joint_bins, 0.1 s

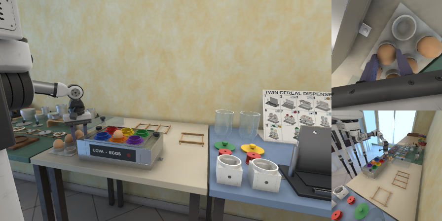R joints -81 94 102 125 94 78 91, 609 137 47, 0 1 -100, -71 70 0, 38. Torso joints 648. Base. Camera -29 -446 370, 94 23 -23, 24 -97 1

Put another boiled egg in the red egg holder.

128 129 126 129 126 129 128 83 128 128 128 128
